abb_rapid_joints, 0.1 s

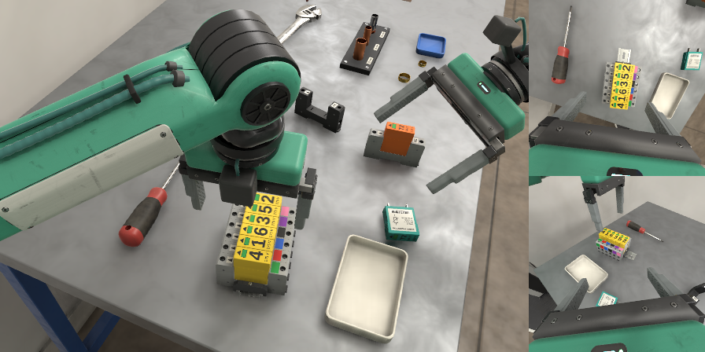R joints 92 -2 -84 65 -44 71 -79, 538 245 146, -48 64 -60, 70 69 17, 110. L joints 145 88 -123 133 100 -100 52, 385 408 130, 14 1 -99, 12 -99 0, 110. Torso joints 510. Camera 74 300 544, 65 19 -74, 32 -95 4
T_ROB_R: MoveAbsJ [91.9,-1.6,-83.9,64.9,-43.9,70.9,-78.7], vmax, fine, tool0;
T_ROB_R: g_MoveTo 110.0;
T_ROB_L: MoveAbsJ [145.2,88.3,-122.8,133.4,100.2,-100.2,52.2], vmax, fine, tool0;
T_ROB_L: g_MoveTo 110.0;
Set_torso [509.7];

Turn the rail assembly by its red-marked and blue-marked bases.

T_ROB_R: MoveAbsJ [87.7,-3.4,-82.8,64.6,-42.8,64.1,-75.3], vmax, fine, tool0;
T_ROB_L: MoveAbsJ [144.4,89.1,-123.1,135.1,98.2,-99.2,54.0], vmax, fine, tool0;
